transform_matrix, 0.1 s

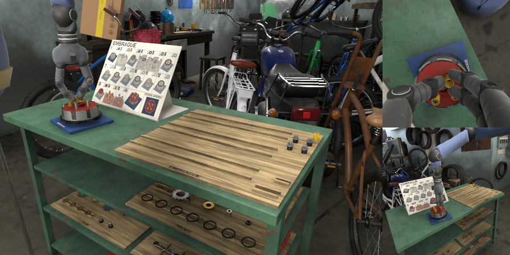R 717 141 119, 0 1 -100, -61 79 0, 4, tips 0 -13 177, 15 12 179, -15 14 178. Base. Camera -171 -511 403, 90 24 -37, 25 -97 0
matrix: -0.792 -0.611 0.005 0.717 -0.611 0.792 0.006 0.141 -0.007 0.002 -1.000 0.119; gripper: 0.004; thumb: 0.000 -0.013 0.177; index: 0.015 0.012 0.179; middle: -0.015 0.014 0.178
base: 0.000 0.000 0.000

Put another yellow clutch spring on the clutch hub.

matrix: -0.792 -0.611 0.005 0.718 -0.611 0.792 0.006 0.141 -0.008 0.002 -1.000 0.117; gripper: 0.000; thumb: 0.000 -0.006 0.174; index: 0.015 0.006 0.176; middle: -0.015 0.008 0.176
